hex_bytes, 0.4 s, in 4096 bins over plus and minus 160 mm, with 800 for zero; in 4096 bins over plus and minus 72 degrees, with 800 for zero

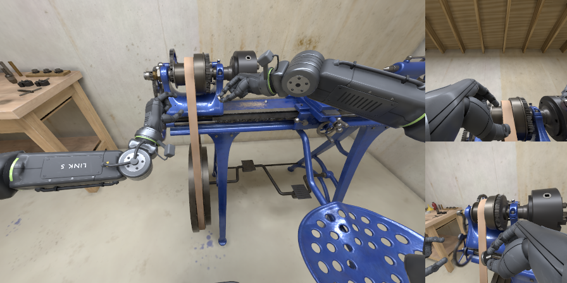R 34 204 419, -77 63 -2, -8 -8 99, 1, tips 10 28 104, 19 45 106, 5 37 53, -8 34 48, -18 34 44. L -104 220 403, 54 17 82, 34 85 -40, 21, tips 13 -16 104, 13 -62 105, 5 -37 62, -8 -34 56, -18 -33 50. Camera 349, 0 67 74, 100 0 0

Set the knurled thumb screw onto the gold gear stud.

9C57F3A3B7D58D9852FFF8008008008008008008008008008008008008008008007F77FE7FC800800800BD4800800800800800800800800800800800800800800800
